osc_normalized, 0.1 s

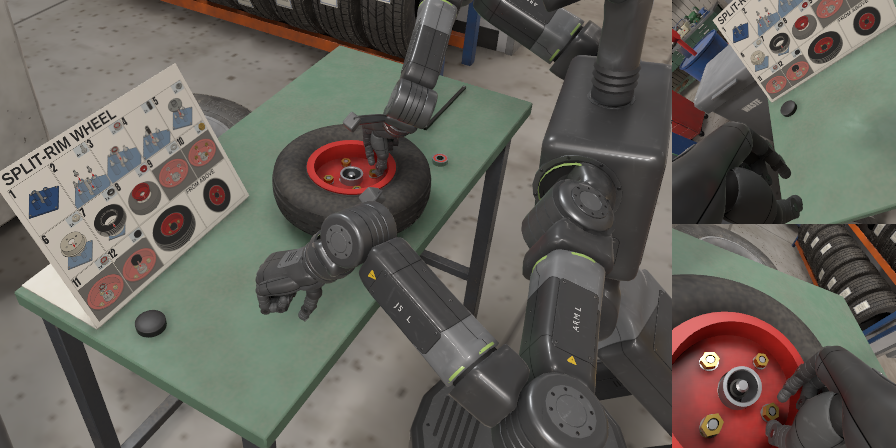R 410 -37 94, 0 1 -100, 68 -74 -1, 11, tips 15 29 124, 15 65 126, 6 43 74, -10 40 66, -21 39 59. L 369 424 165, 0 0 -100, -100 0 0, 10, tips 15 -29 125, 15 -65 126, 6 -43 74, -10 -40 67, -22 -39 59. Base. Camera 42 1039 940, 29 -69 -66, -92 -39 0

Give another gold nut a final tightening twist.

[0.003, 0.004, -0.002, 0.001, 0.001, -0.078, 0.77, 0.000, 0.000, 0.000, 0.000, 0.000, 0.000, 0.000, 0.000, 0.000, 0.000, 0.000, 0.000, 0.000, 0.000, 0.000, 0.000, 0.000, 0.000, 0.000, 0.000, 0.000, 0.80, 0.000, 0.000, 0.000, 0.000, 0.000, 0.000, 0.000, 0.000, 0.000, 0.000, 0.000, 0.000, 0.000, 0.000, 0.000, 0.000, 0.000, 0.000]
